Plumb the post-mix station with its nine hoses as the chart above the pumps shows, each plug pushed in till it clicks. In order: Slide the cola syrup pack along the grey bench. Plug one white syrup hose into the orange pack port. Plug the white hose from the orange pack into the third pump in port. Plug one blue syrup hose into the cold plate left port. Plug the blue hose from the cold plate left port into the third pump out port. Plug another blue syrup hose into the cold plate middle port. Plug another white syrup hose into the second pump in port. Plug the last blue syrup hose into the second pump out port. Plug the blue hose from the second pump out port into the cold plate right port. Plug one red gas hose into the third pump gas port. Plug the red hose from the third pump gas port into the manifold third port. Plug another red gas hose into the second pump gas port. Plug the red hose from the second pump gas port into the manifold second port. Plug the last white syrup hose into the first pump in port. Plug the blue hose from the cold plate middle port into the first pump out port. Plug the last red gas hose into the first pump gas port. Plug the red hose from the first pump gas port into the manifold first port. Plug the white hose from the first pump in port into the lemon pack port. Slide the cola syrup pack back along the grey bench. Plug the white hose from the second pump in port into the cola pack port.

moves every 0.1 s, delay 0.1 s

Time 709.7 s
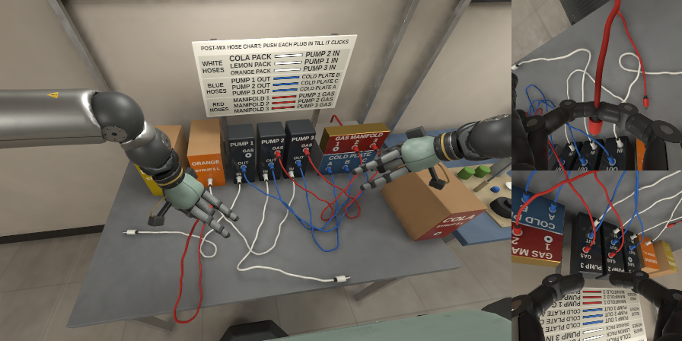C548 R583602350455574550426500433025t500478629i523602629m500521631r477602629e645560247 L468622317526596492411527536000t500509628i523411639m500493631r477410639e387530289

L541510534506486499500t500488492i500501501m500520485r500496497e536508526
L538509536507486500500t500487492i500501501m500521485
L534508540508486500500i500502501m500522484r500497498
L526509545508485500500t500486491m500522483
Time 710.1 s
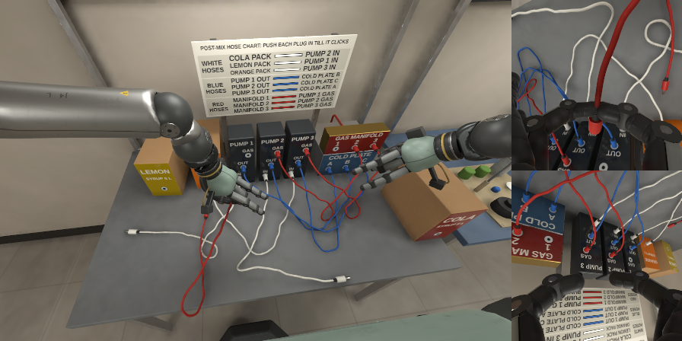C548 R583602350455574549426500433025t500478629i523602629m500521631r477602629e645560247 L486626332526596505405525519000t500509628i523412640m500493631r477409639e403532300

L516511550508485501500i500502501m500523482r500498498
L508515551507485502500t500486490m500524482e531512513
L503520550506486501500t500485490i500501501m500524481e529514511
L500523547506489501500i500502501m500525480r500504503e526516509
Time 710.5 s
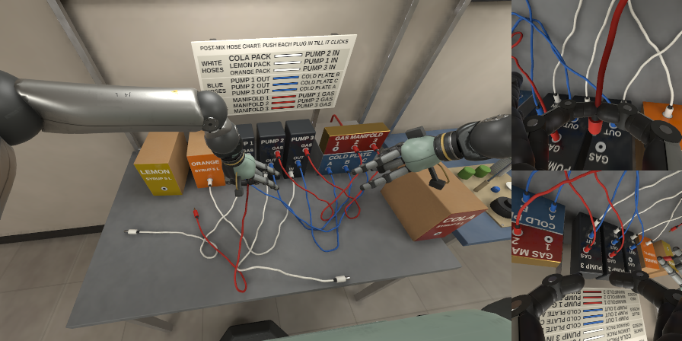C548 R583602350455574549426500433025t500478629i523602629m500521631r477602629e644560247 L495632353522596519402522500000t500509628i523414641m500493631r477408638e417537307

L499524542505491502500t500485490m500522482r500506504
L498520534504494501500i500502501m500523481
L496515523503496501500t500484489m500524480r500502501
L495507512i500501501m500525479r500502501
